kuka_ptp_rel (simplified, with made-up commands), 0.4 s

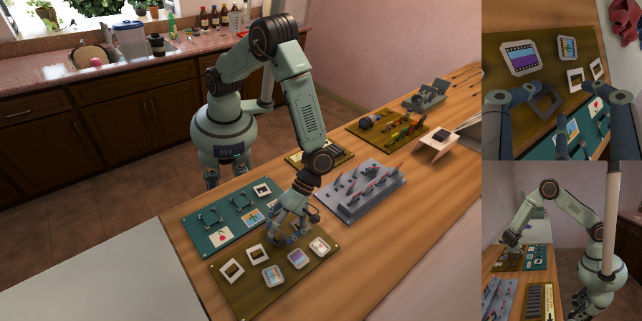R joints -21 40 99 114 -45 7, 561 61 47, 37 -51 -78, -46 -83 32, 71, tips 0 -44 147, 38 22 147, -38 22 147. Torso joints 291. Base. Camera 904 -124 694, -72 15 -68, 20 98 1

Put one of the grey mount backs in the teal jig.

PTP_REL {A1 0.08, A2 1.72, A3 -0.20, A4 -1.47, A5 0.64, A6 1.97}
GRIP(71.5)
